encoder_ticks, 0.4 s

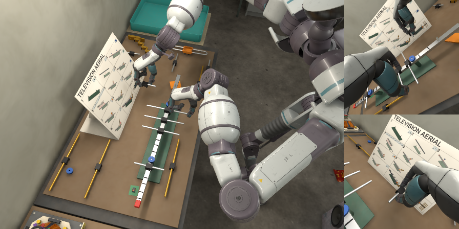R joints 121 63 -115 117 50 -46 75, 697 -240 125, 0 18 -98, 100 3 0, 14, tips 22 34 153, 23 81 155, 9 56 79. L joints 90 32 -82 131 34 -93 66, 553 -40 137, 5 13 -99, -92 40 0, 39, tips 21 -17 153, 21 -98 154, 9 -54 93. Torso joints 467. Base. Camera 730 688 1119, -11 -59 -80, -99 13 5
3425,2763,738,3380,2615,1529,2902,14,22,34,153,23,81,155,9,56,79,3077,2413,1113,3536,2432,992,2794,39,21,-17,153,21,-98,154,9,-54,93,467,0,0,2048

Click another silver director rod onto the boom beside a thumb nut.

3409,2640,771,3370,2591,1463,3004,0,30,77,135,31,39,136,9,56,78,3082,2298,1061,3542,2406,967,2771,39,21,-17,153,22,-99,154,9,-54,93,467,0,0,2048
